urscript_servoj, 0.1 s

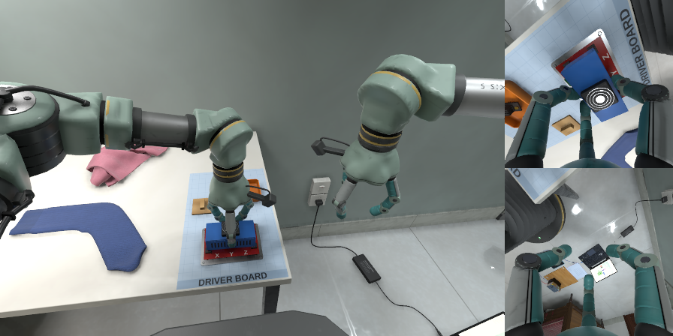R joints 113 53 -105 119 -111 107 -88, 421 -263 139, 0 -3 -100, 47 -88 3, 60, tips 0 -38 147, 33 19 147, -33 19 146. L joints 102 8 -110 89 -98 88 -133, 470 -11 44, -9 2 -100, -99 5 9, 39, tips 0 44 146, 11 -15 142, -13 -14 142. Torso joints 249. Base. Camera 110 -13 515, 76 -10 -64, -13 -99 0
servoj([1.9785, 0.9233, -1.8259, 2.0756, -1.9403, 1.8734, -1.5408]) # right
rq_move(148) # right
set_thumb([0.000, -0.038, 0.147]) # right
set_index([0.033, 0.019, 0.147]) # right
set_middle([-0.033, 0.019, 0.146]) # right
servoj([1.7817, 0.1384, -1.9248, 1.5612, -1.7177, 1.5402, -2.3195]) # left
rq_move(185) # left
set_thumb([0.000, 0.044, 0.146]) # left
set_index([0.011, -0.015, 0.142]) # left
set_middle([-0.013, -0.014, 0.142]) # left
set_torso([0.249])
set_base([0.000, 0.000, 0.0000])

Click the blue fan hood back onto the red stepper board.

servoj([1.9778, 0.9215, -1.8261, 2.0734, -1.9402, 1.8733, -1.5416]) # right
servoj([1.7859, 0.1550, -1.9293, 1.6356, -1.7838, 1.4882, -2.2136]) # left
rq_move(212) # left
set_thumb([0.000, 0.004, 0.130]) # left
set_index([0.011, 0.010, 0.135]) # left
set_middle([-0.011, 0.010, 0.134]) # left
set_base([0.000, 0.000, -0.0001])
